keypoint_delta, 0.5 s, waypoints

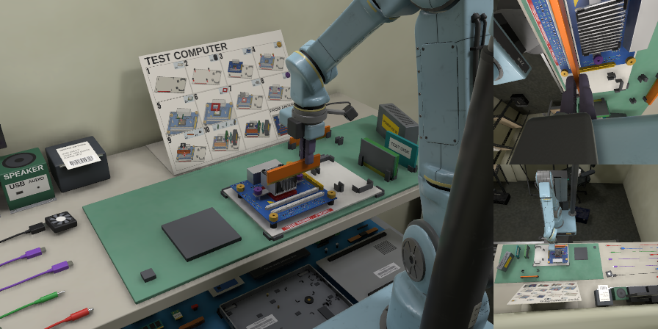R 116 498 883, 1 100 0, -52 1 85, 5. Base. Camera 625, -1 50 86, 100 2 0

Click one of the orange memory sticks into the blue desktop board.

R499542494496501507501500498 B500500500
